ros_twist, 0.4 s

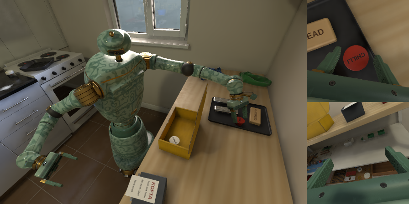R 219 -516 18, 89 40 -22, 37 -91 -19, 110. L 796 241 45, 44 -22 -87, -45 -89 0, 70. Base. Camera 770 -485 670, -50 59 -63, 80 60 -7

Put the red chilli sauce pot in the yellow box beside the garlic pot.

right_twist: {linear: {x: 0.000, y: 0.000, z: 0.000}, angular: {x: 0.00, y: 0.00, z: 0.00}}
right_gripper: {position: 0.110}
left_twist: {linear: {x: 0.003, y: 0.001, z: -0.019}, angular: {x: 0.00, y: 0.00, z: 0.00}}
left_gripper: {position: 0.070}
cmd_vel: {linear: {x: 0.000, y: 0.000}, angular: {z: 0.000}}
